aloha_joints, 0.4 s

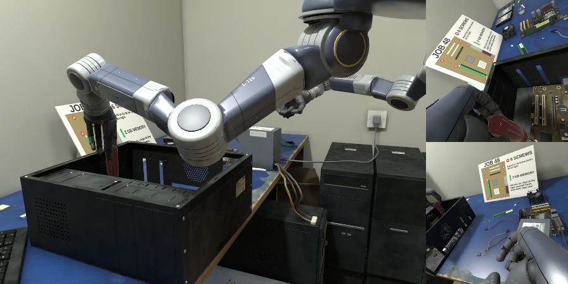R joints 26 66 -57 46 109 -84 -10, 564 -64 215, -59 58 -56, 74 67 -9, 8, tips 18 30 106, 18 64 108, 7 43 74, -10 40 66, -21 40 59. L joints 82 65 -53 63 77 -80 -47, 458 583 185, 2 0 -100, -97 24 -2, 23, tips 14 -28 125, 20 -68 126, 4 -64 125, -13 -59 121, -28 -61 109. Torso joints 669. Base. Camera -421 692 411, 88 -40 -24, -42 -91 -2
[1.433, 1.135, -0.926, 1.092, 1.344, -1.395, -0.812, 0.24, 0.014, -0.028, 0.125, 0.020, -0.068, 0.126, 0.004, -0.064, 0.125, -0.013, -0.059, 0.121, -0.028, -0.061, 0.109, 0.447, 1.152, -1.000, 0.799, 1.908, -1.460, -0.170, 0.08, 0.018, 0.030, 0.106, 0.018, 0.064, 0.108, 0.007, 0.043, 0.074, -0.010, 0.040, 0.066, -0.021, 0.040, 0.059, 0.669, 0.000, 0.000, 0.000]

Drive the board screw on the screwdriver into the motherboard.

[1.472, 1.184, -0.914, 1.320, 1.143, -1.396, -0.270, 0.06, 0.014, -0.051, 0.117, 0.020, -0.047, 0.119, 0.005, -0.058, 0.123, -0.013, -0.059, 0.121, -0.028, -0.061, 0.109, 0.448, 1.152, -1.000, 0.799, 1.908, -1.461, -0.170, 0.09, 0.018, 0.030, 0.107, 0.018, 0.064, 0.108, 0.007, 0.043, 0.075, -0.010, 0.040, 0.065, -0.022, 0.040, 0.059, 0.669, 0.000, 0.000, 0.000]
